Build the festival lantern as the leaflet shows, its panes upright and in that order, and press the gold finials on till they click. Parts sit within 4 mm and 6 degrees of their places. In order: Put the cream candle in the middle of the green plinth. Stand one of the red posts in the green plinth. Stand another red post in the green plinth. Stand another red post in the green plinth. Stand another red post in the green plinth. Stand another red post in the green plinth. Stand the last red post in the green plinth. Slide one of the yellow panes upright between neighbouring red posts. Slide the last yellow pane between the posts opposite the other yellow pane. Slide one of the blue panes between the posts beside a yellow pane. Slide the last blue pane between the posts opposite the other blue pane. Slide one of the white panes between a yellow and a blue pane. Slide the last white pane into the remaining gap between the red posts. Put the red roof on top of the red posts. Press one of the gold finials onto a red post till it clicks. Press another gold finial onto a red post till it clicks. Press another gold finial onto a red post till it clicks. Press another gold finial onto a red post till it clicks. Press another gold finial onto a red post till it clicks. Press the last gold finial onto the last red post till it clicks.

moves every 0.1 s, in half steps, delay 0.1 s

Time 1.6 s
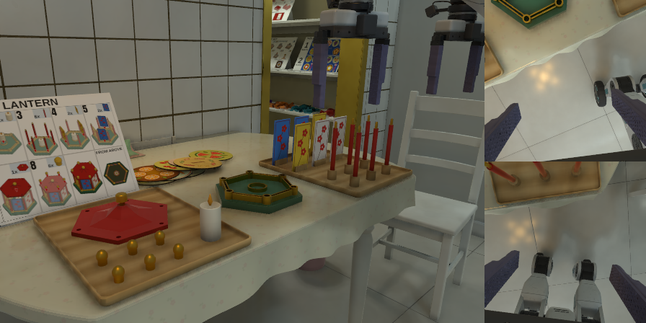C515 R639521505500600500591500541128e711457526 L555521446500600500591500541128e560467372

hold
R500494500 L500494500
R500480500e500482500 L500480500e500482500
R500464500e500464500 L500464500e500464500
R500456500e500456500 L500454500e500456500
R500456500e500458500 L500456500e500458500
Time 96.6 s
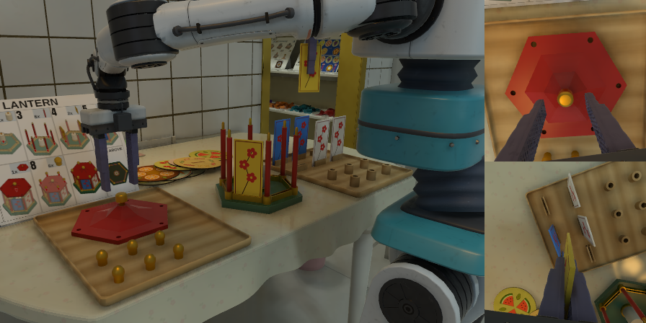C515 R558514579501600500520500402004e625460547 L435569456500600500570500571056e468490391

R442500412498522501500
R442502414500522500500e470488492
R444502414500522500500e463486490
R444500414498522501500e456486488
R442500414498522501500
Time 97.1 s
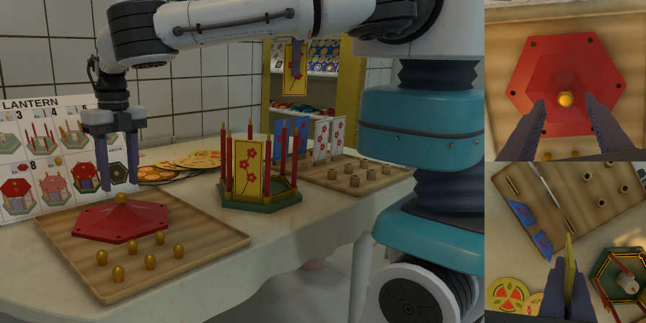C515 R543515554501600500499500400004e616457545 L435569456500600499570500571056e468490391

R442502414501522502500
R442502414501522502500
R446500417498522501500
R449502422498522501500
R460502440500520500500
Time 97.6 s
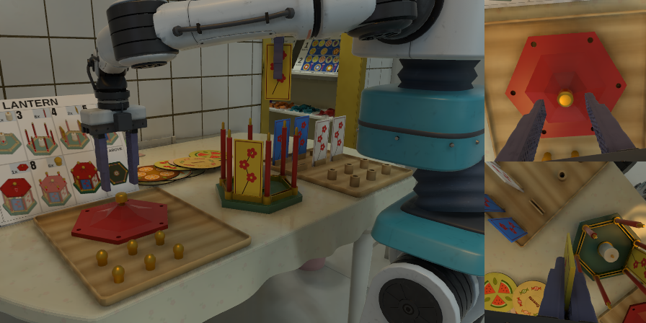C515 R527515531500600500478500402004e601454540 L435569456500600499570500571056e468490391

R473500459500516500500
R486498479
hold
R500500500
hold
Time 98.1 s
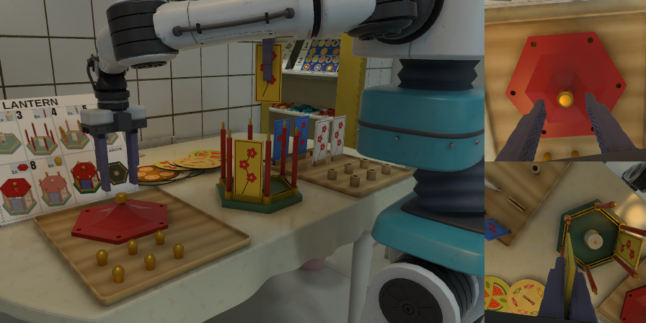C515 R521515521501600500467500406004e594453536 L435569456500600500570500571056e468490391

R500504500
R500528500
R503558501
R501586502
R500604500501500502500
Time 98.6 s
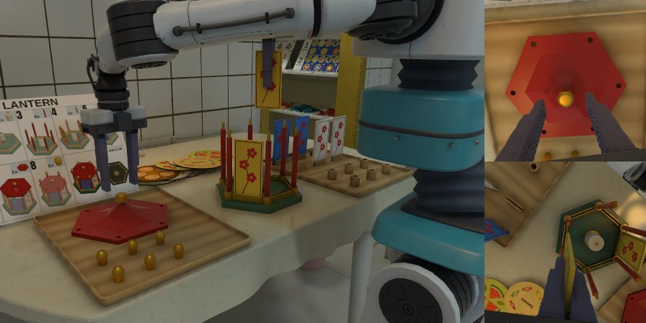C515 R521522521501600500468500405004e594456537 L435569456500600500570500571056e468490391

R500610500e497544510
R500608500
R500606500
R500600500
R500578500
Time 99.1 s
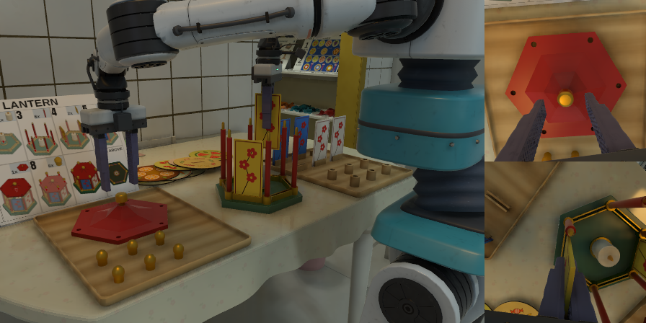C515 R521551521500600500468500405004e592469539 L435569456500600500570500571056e468489391

R500556500
R502536499499500498500
R501524502499500496500
R497514503499500496500
R494506502
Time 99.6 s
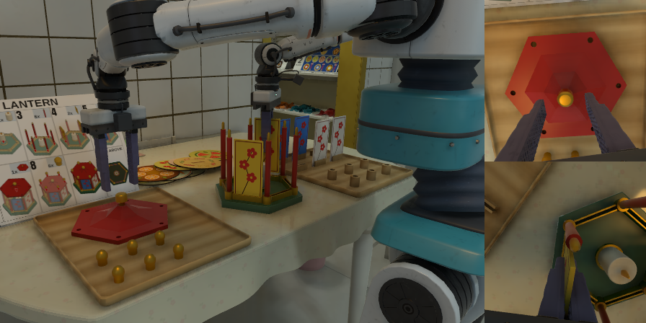C515 R521566521502600499467500405004e590477538 L435569456500600500570500571056e468489391

R498504501501500504500
R501506497502500506500
R502506495
R502504493
R501504497
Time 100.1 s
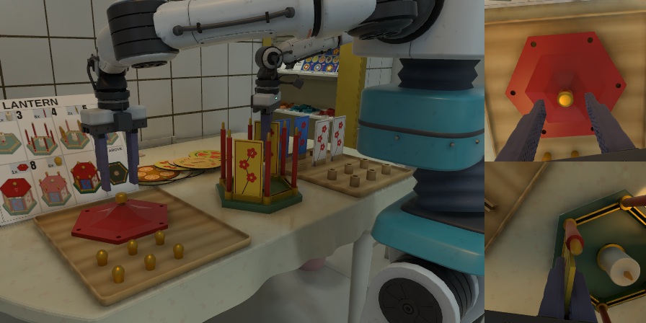C515 R521568521500600500468500405004e590478538 L435569456500600500570500571056e468489391

R500504500
hold
hold
hold
R500508500
R500514500
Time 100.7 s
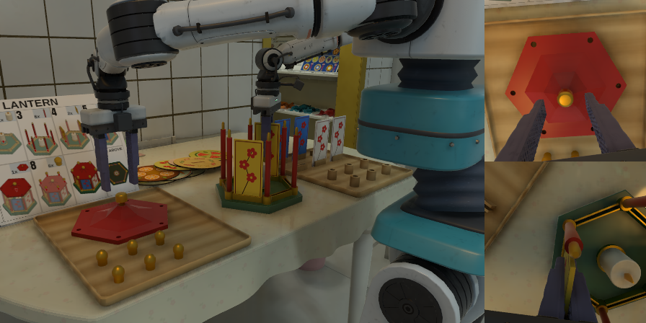C515 R521569521500600500467500405004e590479538 L435569456500600500570500571056e468489391

R500516500
R500510500
R500504500
R500502500500500500510
R500502500500500500509
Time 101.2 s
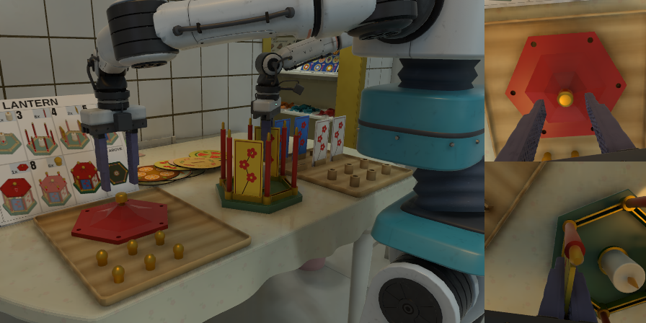C515 R521572521500600500468500405004e590480538 L435569456500600500570500571056e468489391

hold
hold
R500498500
R499486498
R499468498
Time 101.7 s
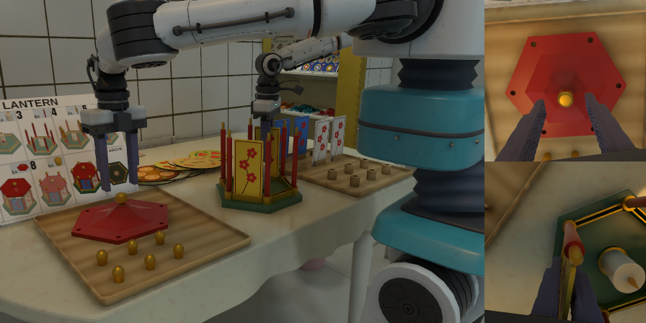C515 R521572520500600500468500405013e590480538 L435569456500600500570500571056e468489391

R501446502
R501428504
R501412502
R500406500
R499418498e508452497
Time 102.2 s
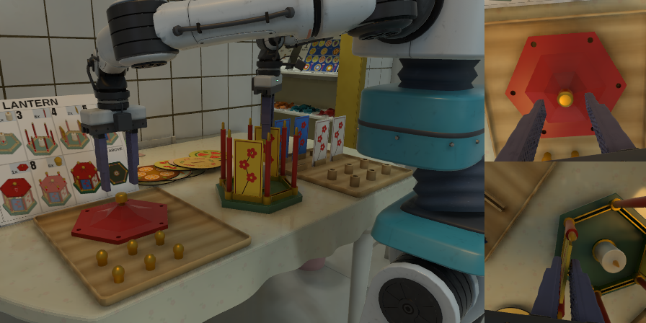C515 R521553521500600500467500405013e592472539 L435569456500600500570500571056e468489391

R499438498
R500454500
R501464502500498500518
R504478511500490500500
R509490525499480498500
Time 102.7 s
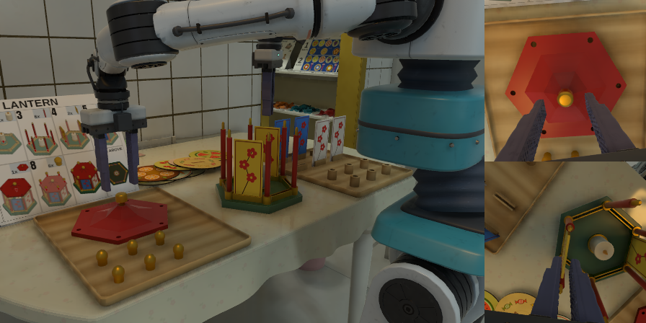C515 R521538521500600500469500405013e594463539 L435569456500600500570500571056e468490391

R513500542499470498500
R518506557500464500500
R521508567500464500500
R523512570500464500500
R523514570500464500500
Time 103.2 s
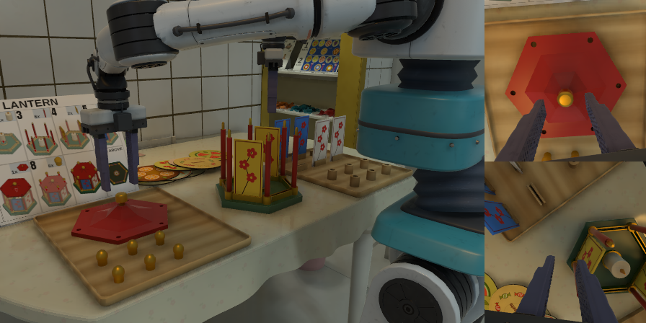C515 R526539535500600500499500400031e599465542 L435569456500600500570500571056e468490391

R523514572500464500500
R523516572500462500500
R525518572500462500500
R523516570500464500500
R523516570502464499500
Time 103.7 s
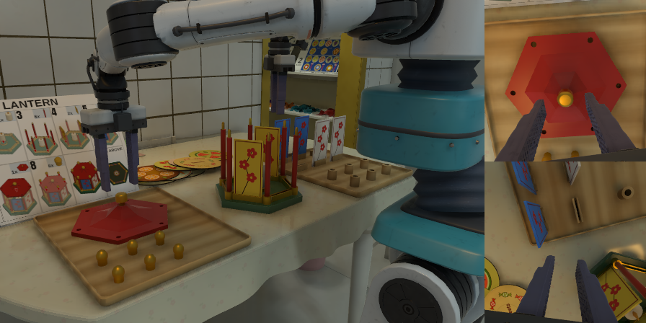C515 R532543555500600499534499406031e606469545 L435569456500600500570500571056e468490390

R520516563502462499500
R517512555501464502500
R513510542501468502500
R511508530502474499500
R505502515502486499500
